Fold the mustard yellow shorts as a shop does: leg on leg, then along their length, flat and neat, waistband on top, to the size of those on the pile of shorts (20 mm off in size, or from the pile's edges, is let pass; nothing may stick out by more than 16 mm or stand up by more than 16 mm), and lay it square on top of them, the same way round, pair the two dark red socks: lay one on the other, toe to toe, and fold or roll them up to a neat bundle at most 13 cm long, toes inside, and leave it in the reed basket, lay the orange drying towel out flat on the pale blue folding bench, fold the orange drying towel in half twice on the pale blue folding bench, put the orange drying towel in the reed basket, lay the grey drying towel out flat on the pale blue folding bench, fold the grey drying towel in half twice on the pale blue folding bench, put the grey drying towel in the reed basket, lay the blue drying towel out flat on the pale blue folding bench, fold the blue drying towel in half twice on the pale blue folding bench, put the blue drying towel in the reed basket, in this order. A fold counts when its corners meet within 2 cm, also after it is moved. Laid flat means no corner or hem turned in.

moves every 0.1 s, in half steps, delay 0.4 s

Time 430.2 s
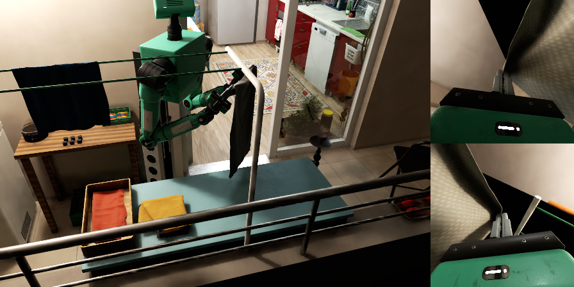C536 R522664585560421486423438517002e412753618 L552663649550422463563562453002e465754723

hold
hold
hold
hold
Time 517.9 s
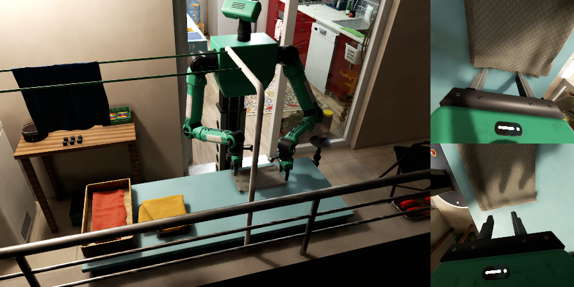C536 R527790586500600500523500403040e469764654 L598804596506600503477499597064e649750670

L497502501
hold
L497502501
L499504502
L499504502
L499504502
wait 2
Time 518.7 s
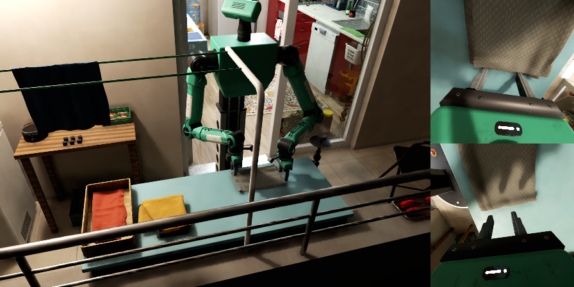C536 R527790586500600500523500403040e469764654 L597805596506600503477499597064e649750670

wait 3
L500502500498500499505
L501502498
L501502498501500498505
L502502496
L502502496500500500505
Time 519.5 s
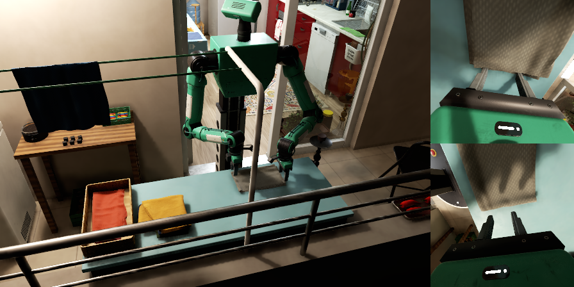C536 R527790586500600500523500403040e469764654 L597805596506600503477499597065e649750670

L502502495
L502502495498500499505
L502502496
L501502498
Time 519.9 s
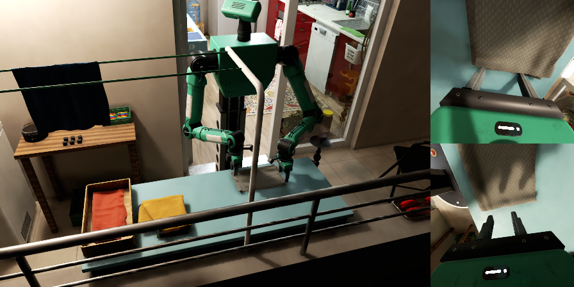C536 R527790586500600500523500403040e469764654 L598805595507600503477499597079e649750669

hold
hold
hold
L502496501
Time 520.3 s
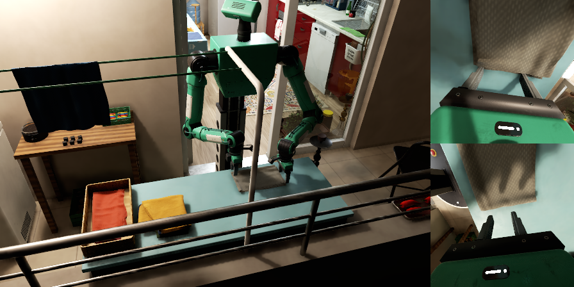C536 R527790586500600500523500403040e469764654 L598805594507600502477499597083e649750669

L504494500
L509492495
L512488492
L515488491
L514490493
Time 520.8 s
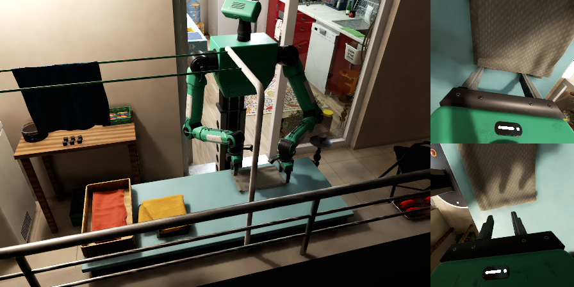C536 R527790586500600500523500403040e469764654 L598805594507600502477499597084e649750669

L510494493
L506496496
hold
hold
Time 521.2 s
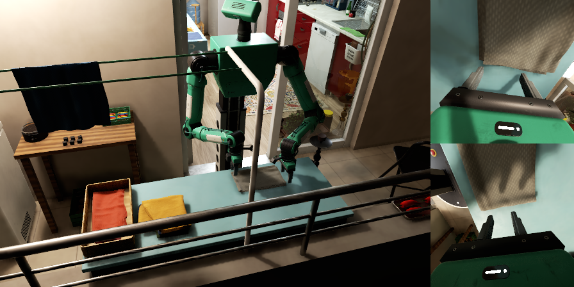C536 R527790586500600500523500403040e469764654 L601803592507600502477499597084e650749668

hold
L497498507
L494498515501500498503
L490498522502500496500
L487500525502500495503
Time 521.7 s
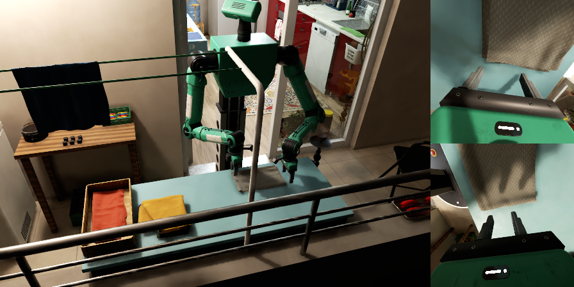C536 R527790586500600500523500403040e469764654 L602803591507600502477499597084e651748668

L484504521502500495500
L482504516502500495500
L485504509
L489504504
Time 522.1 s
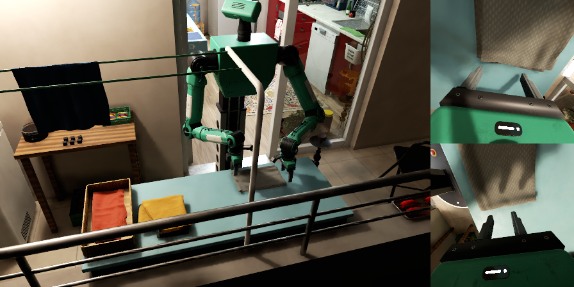C536 R527790586500600500523500403040e469764654 L601803595508600503477499597090e651748669

L495502502
hold
hold
L499500502
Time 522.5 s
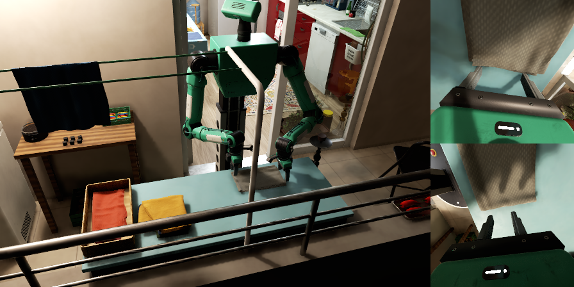C536 R527790586500600500523500403040e469764654 L598804597512599504477498597090e649750669

L499502502
L499504502
L499504502
L499504502
L501504503
L501504503
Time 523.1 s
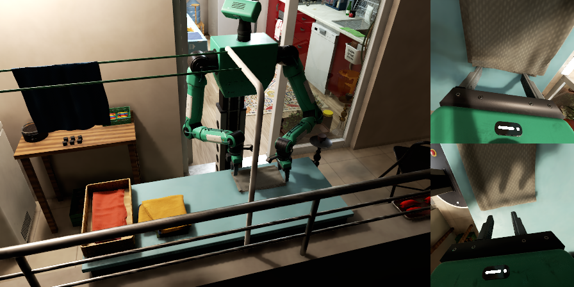C536 R527790586500600500523500403040e469764654 L597804597512599505477498597090e648750669

hold
hold
hold
L502504501500500500504
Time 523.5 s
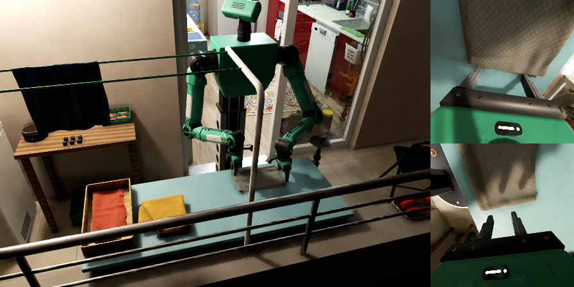C536 R527790586500600500523500403040e469764654 L597805597511599504477499597090e648750669

L501504498
L501504498503500499505
L501504498
L503504499500500500504
L503504497
L503502499
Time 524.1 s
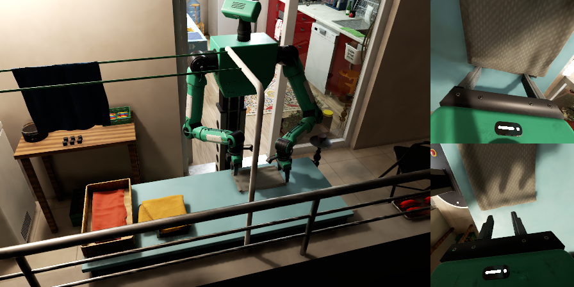C536 R527790586500600500523500403040e469764654 L597805597511599504477499597097e648750669

hold
hold
hold
R498498504498500499500 L505494504
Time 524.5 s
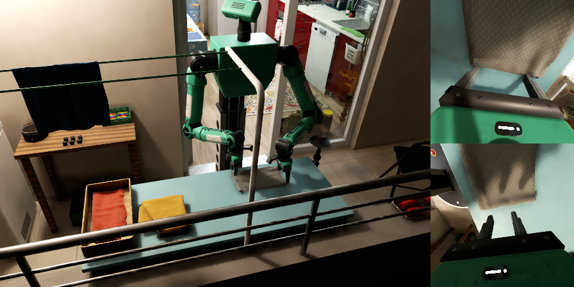C536 R527790586500600500523500403040e469764654 L598805596511599503477499597101e648750668

R499498506496500498500 L510484507497500501490
R500498511490500498500 L512472512488500501490
R502498516486500498497 L510466517481500503479
R502498521480500496500 L498464523478502501500
R504500526477500492500 L488466527476502500483
